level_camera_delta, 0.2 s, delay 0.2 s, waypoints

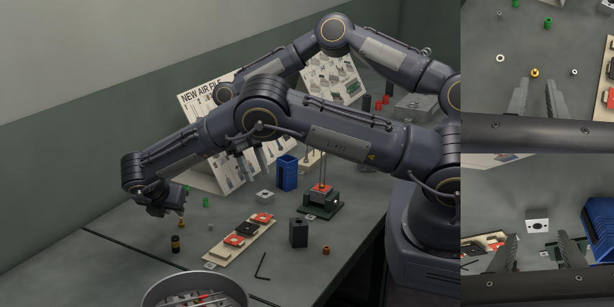R 61 648 1318, 34 88 -33, 69 0 72, 53. L -142 648 1133, 22 74 63, 95 0 -32, 22. Base. Camera 721, -1 41 91, 100 2 0

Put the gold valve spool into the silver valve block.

R508518495500500500500 L500500500500502500500 B500500500
